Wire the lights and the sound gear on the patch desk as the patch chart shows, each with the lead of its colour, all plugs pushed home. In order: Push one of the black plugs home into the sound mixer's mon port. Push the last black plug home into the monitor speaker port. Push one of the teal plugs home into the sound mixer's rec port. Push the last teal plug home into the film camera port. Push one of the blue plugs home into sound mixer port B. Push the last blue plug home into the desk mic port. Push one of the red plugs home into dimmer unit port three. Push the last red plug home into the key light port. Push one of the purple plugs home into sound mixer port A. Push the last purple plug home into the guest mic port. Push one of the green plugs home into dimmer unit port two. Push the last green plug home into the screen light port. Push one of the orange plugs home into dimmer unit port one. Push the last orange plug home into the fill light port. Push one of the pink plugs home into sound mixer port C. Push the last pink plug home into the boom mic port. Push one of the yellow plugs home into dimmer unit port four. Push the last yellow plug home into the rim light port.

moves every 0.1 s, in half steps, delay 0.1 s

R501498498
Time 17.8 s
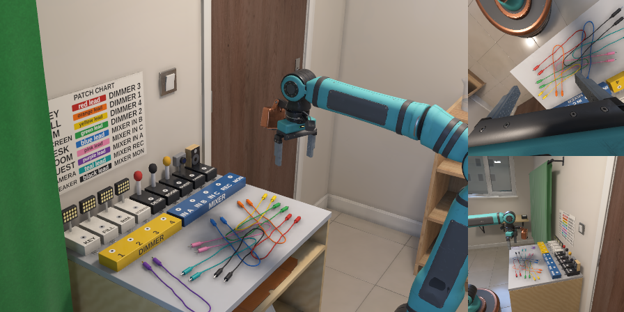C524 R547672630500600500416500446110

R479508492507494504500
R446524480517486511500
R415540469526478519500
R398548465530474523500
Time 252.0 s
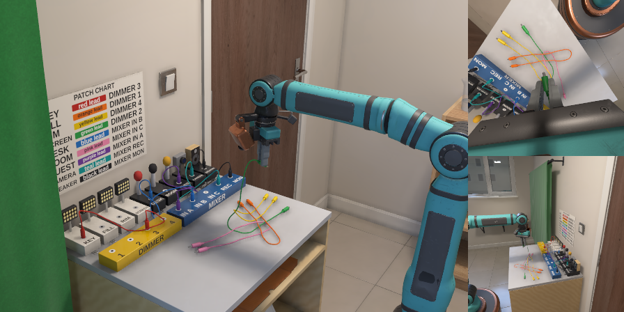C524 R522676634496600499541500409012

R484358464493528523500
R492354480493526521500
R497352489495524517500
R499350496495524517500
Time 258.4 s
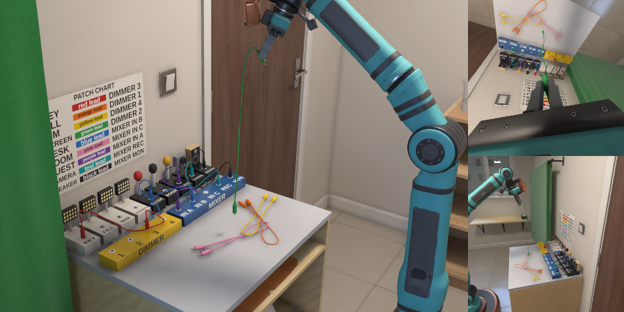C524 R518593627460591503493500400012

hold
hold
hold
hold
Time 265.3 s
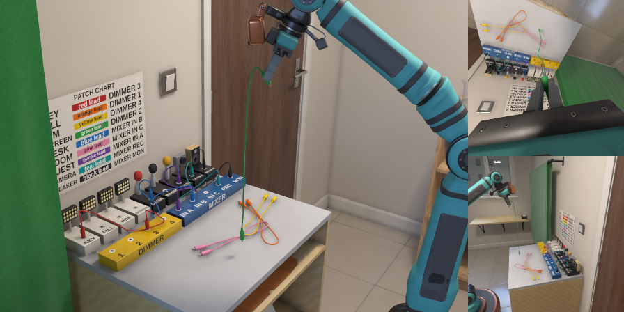C524 R520598593460591503493500400012

hold
hold
hold
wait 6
R500522496500508502500
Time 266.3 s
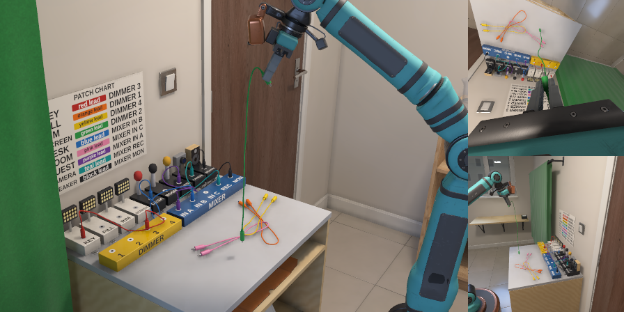C524 R520598593460591503493500400012

R495548492500516502500
R477582490502528504500
R457602490503534508500
R429606496504534512500
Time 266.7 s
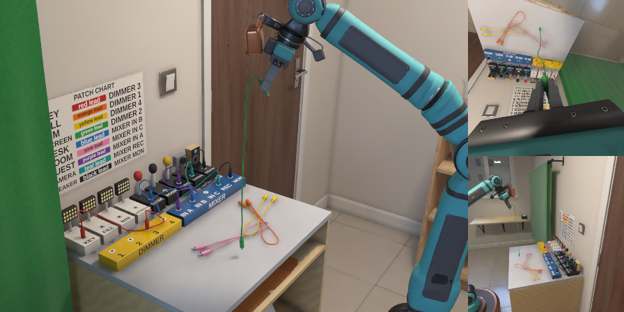C524 R517609592459591508481500402012

R407600502503532516500
R390586507505528519500
R380578510506524521500
R377574510510520522500
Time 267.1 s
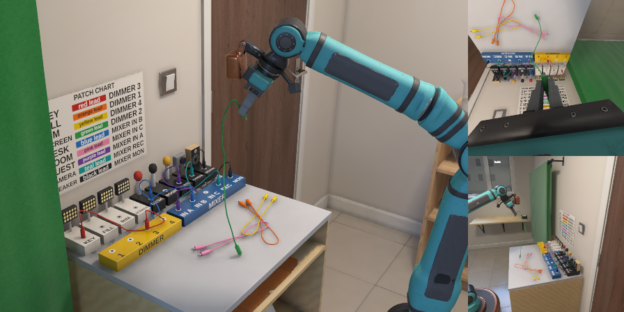C524 R500624593453587517465500406012

R378574512510520522500
R380580513511520521500
R385582512509518520500
R388588512510518520500
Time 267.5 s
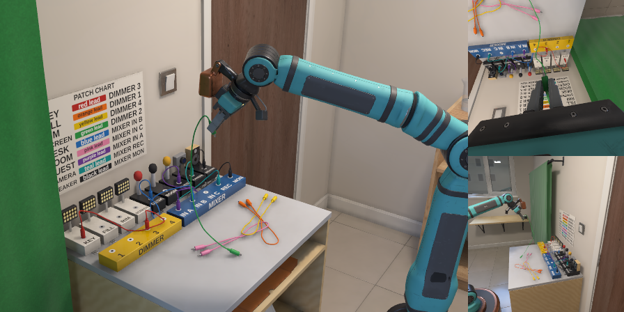C524 R481637595447580528454500411012

R391588511509516518500
R392592511510518518500
R393592511510516517500
R394594510510516517500
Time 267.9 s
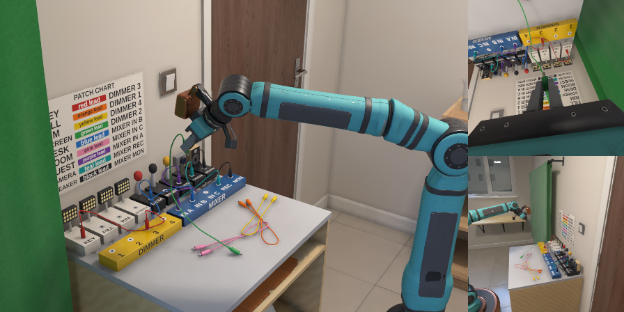C524 R463652597443573537446500416012

R398596511511516517500
R401600511511516517500
R408604509510516515500
R417610509510514513500
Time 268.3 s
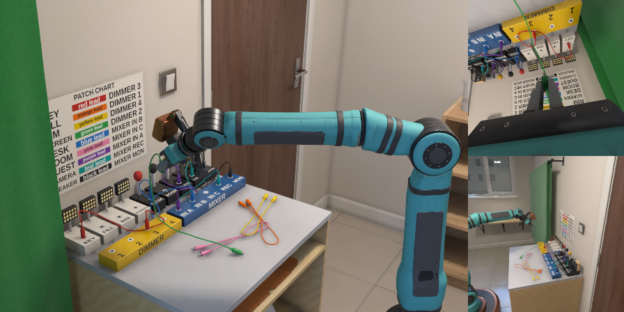C524 R448666599441567545439500420012

R423616509509512511500
R431620507509510511500
R437624506508510509500
R441626506508510509500
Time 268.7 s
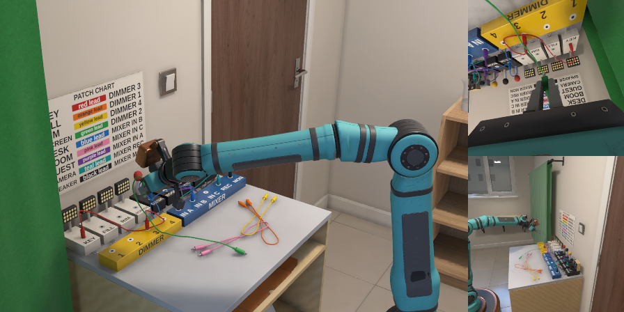C524 R434688600440560553434500425012

R446626505507510507500
R453616505507508507500
R465604503505506506500
R479582504
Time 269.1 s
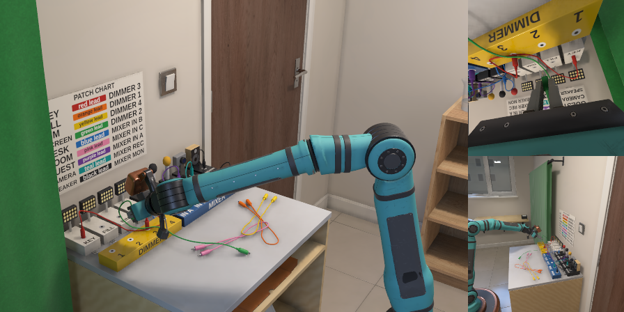C524 R426708601441556558430500429012

R490562501
R497538500
R500520500
R501510499
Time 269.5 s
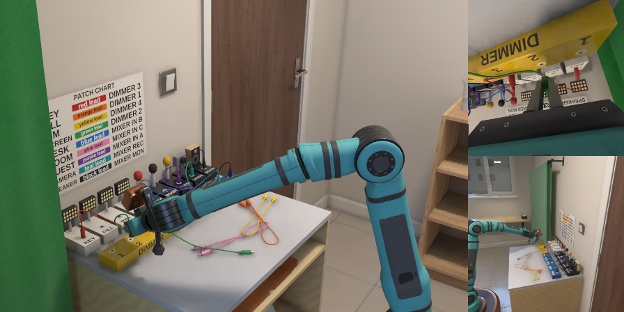C524 R424716602441555559430500429012

hold
hold
hold
R503504500501500501500
R503510500504500504500
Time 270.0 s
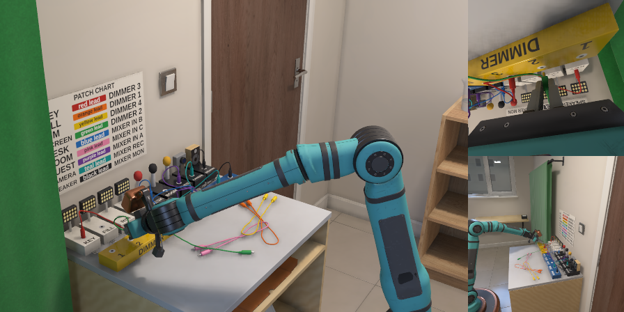C524 R424717601441555559429500429012

R503512500
R503510500
R503508500
R503508500
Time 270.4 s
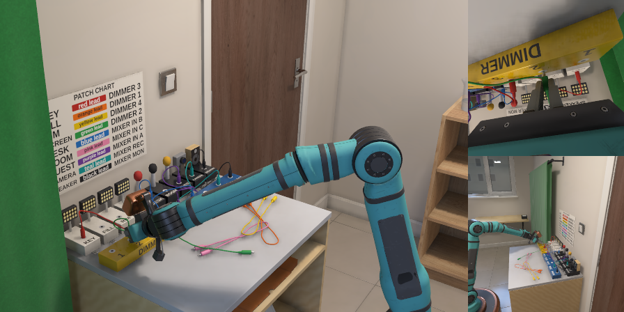C524 R424720602440553560429500429012

hold
R501504499
hold
hold
R501508499
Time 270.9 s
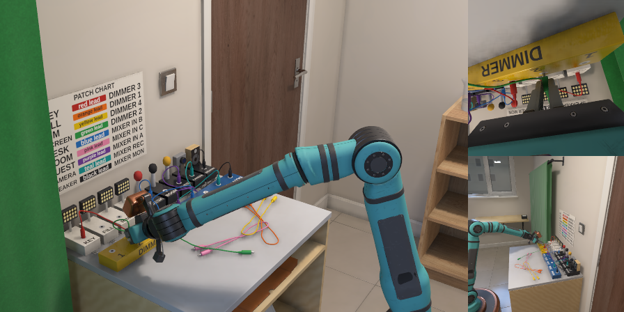C524 R424720602440552560429500429012

R500514500
R500522500
R500526500
R500526500
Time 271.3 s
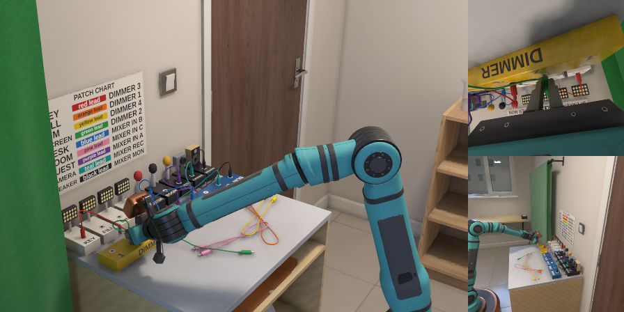C524 R424721602439552560429500429012

hold
hold
hold
R500506500
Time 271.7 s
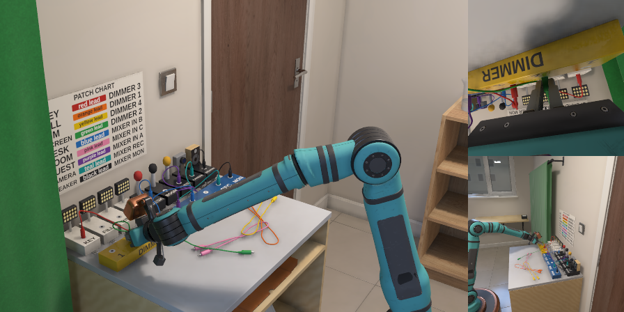C524 R424722602439551561429500429012

R500496500
hold
hold
hold
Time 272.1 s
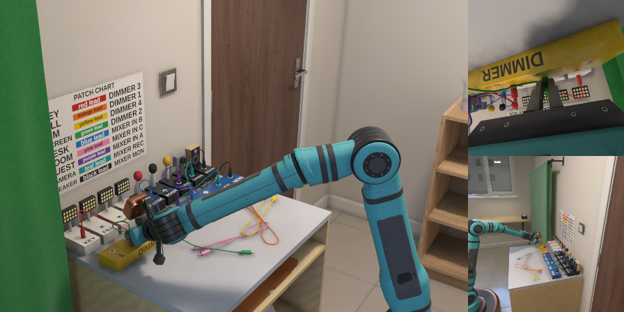C524 R424722602440553560429500429012

hold
R500496500500500500515
hold
hold
hold
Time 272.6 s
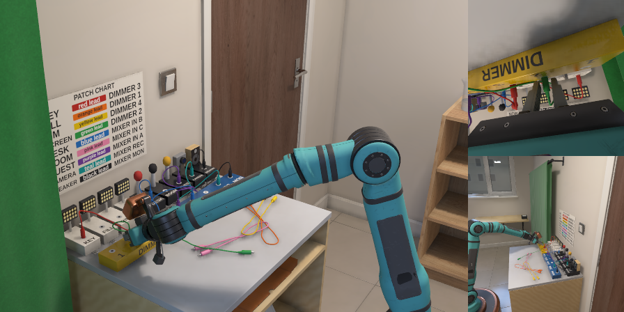C524 R424722602440553560429500429027

R503496500
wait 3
R523462480499500499500
R542428463494500494500
R558396462486498489500
